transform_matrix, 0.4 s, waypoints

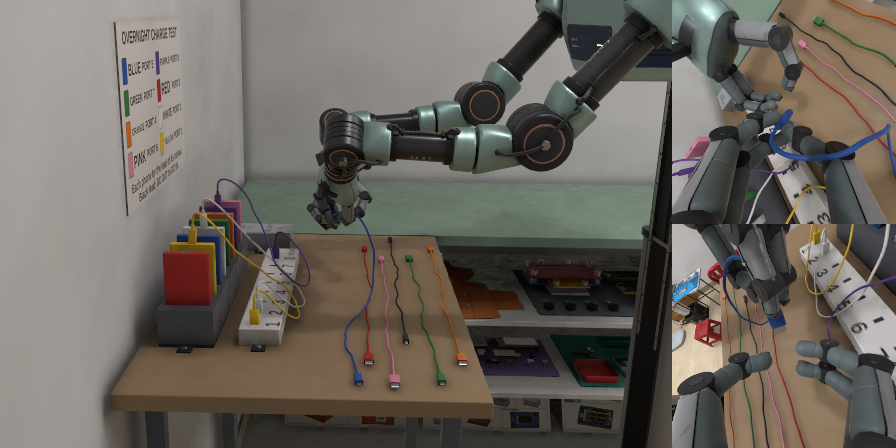R 582 -30 991, -4 72 -70, 90 -29 -34, 22, tips 0 -20 129, 12 19 131, -12 19 131. L 598 18 1022, 5 -69 -73, -60 56 -57, 0, tips 0 6 144, 12 -12 147, -12 1 144. Base. Camera 643 1406 1398, -3 -96 -27, -100 3 1
right matrix: 0.444 0.895 -0.035 0.582 0.637 -0.287 0.716 -0.030 0.631 -0.340 -0.698 0.991; gripper: 0.022; thumb: 0.000 -0.020 0.129; index: 0.012 0.019 0.131; middle: -0.012 0.019 0.131
left matrix: -0.801 -0.597 0.048 0.598 -0.461 0.562 -0.687 0.018 0.383 -0.572 -0.725 1.022; gripper: 0.000; thumb: 0.000 0.006 0.144; index: 0.012 -0.012 0.147; middle: -0.012 0.001 0.144
base: 0.000 0.000 0.000

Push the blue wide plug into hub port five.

right matrix: 0.349 0.937 -0.021 0.575 0.665 -0.232 0.709 -0.039 0.660 -0.262 -0.704 0.988; thumb: 0.000 -0.019 0.130; middle: -0.012 0.020 0.130
left matrix: -0.804 -0.593 0.054 0.600 -0.468 0.574 -0.672 0.021 0.367 -0.566 -0.739 1.022; thumb: 0.000 -0.007 0.138; index: 0.012 0.002 0.141; middle: -0.012 0.006 0.141
